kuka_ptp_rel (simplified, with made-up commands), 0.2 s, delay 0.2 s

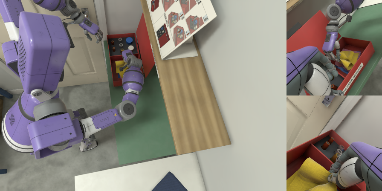R joints 95 2 -79 65 87 -46 -34, 532 197 82, 7 16 -98, 9 98 17, 0, tips 18 46 123, 22 57 126, 6 48 125, -13 47 122. L joints 24 140 -33 126 23 24 75, 377 331 213, 4 -3 -100, -75 65 -5, 31, tips 15 -24 124, 21 -69 125, 4 -70 125, -13 -70 122. Torso joints 422. Base. Camera 259 -389 1113, 24 28 -93, 89 -43 11

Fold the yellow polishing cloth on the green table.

R: PTP_REL {A1 2.25, A2 2.73, A3 -0.35, A4 5.53, A5 -2.29, A6 -1.75, A7 6.30}
L: PTP_REL {A1 -0.07, A2 -0.06, A3 0.02, A4 0.02, A5 -0.01, A6 -0.08, A7 -0.02}
L: GRIP(31.2)
